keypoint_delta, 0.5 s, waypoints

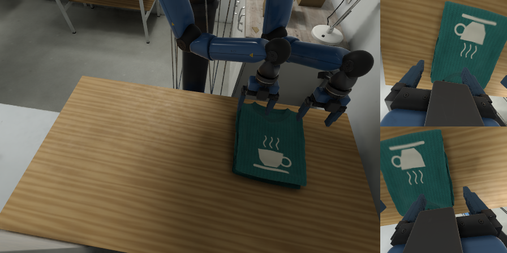R 257 594 431, -4 98 -21, -98 0 18, 94. L 473 595 388, -4 98 -21, -98 0 19, 94. Base. Camera 787, 3 86 51, 100 -3 0

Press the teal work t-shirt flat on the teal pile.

R495508503496504521505497483 L508507500508504521489498486 B500500500
